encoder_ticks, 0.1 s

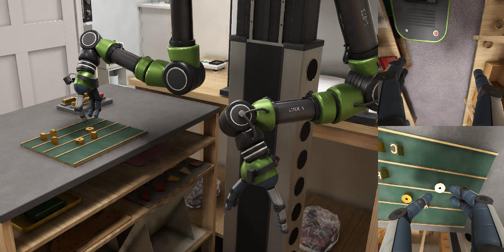R joints 75 -11 118 40 -108 95, 216 -491 69, -4 -2 -100, -92 -38 4, 33, tips 0 -26 145, 12 24 147, -12 25 147. L joints -35 -32 118 -34 -109 -60, 224 189 -14, 0 0 -100, 0 100 0, 126, tips 0 75 145, 12 -74 147, -12 -74 147. Torso joints 684. Base. Camera 955 643 533, -69 -63 -36, -68 74 0
2902,1922,3392,2498,822,3128,33,0,-26,145,12,24,147,-12,25,147,1646,1689,3393,1665,810,1370,126,0,75,145,12,-74,147,-12,-74,147,684,0,0,2048

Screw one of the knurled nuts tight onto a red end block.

2901,1920,3374,2494,838,3115,33,0,-26,145,12,25,147,-12,25,147,1646,1689,3392,1665,811,1370,126,0,75,145,12,-74,147,-12,-74,147,684,0,0,2048
